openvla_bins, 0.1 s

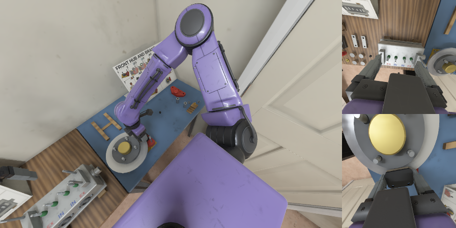R -166 110 603, 0 56 83, -76 -54 36, 71. L -485 230 346, 0 56 83, 70 -60 40, 94. Base. Head -46 56. Camera 660, 0 -56 -83

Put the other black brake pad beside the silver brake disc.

128 129 130 128 128 128 167 128 128 128 128 128 128 255 128 128 128 128 128
